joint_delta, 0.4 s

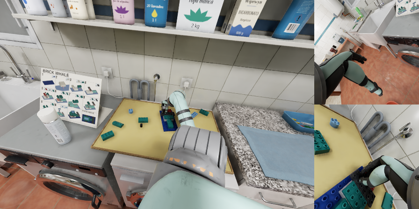R joints -9 30 58 104 63 -100 29, 235 -668 907, 0 0 -100, 72 -69 0, 8, tips 13 27 104, 20 48 106, 5 47 106. L joints 76 55 -53 106 90 -105 97, 540 149 1095, 0 0 -100, -100 0 0, 81, tips 13 10 103, 18 -89 104, 3 -90 105. Torso joints 290. Base. Head -66 36. Camera 69 -80 1431, 28 -74 -61, -91 -41 7

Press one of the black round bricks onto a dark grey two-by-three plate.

R499503501504506492507507t500497500i500504500m500504500 B500500500
